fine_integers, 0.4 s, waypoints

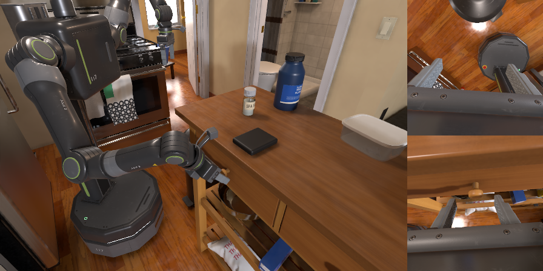R 658 -286 49, 45 46 -77, 71 -71 0, 64. L 312 321 230, 0 0 -100, 0 -100 0, 110. Camera 721 -786 528, -17 81 -56, 98 19 -2
65822,-28623,4893,-25198,-10438,-9185,6442,31169,32097,22950,31405,0,-35,11000

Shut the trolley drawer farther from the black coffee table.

60631,-33900,9009,-25201,-10424,-9178,10982,30999,31942,23036,31414,-21,-1,11000
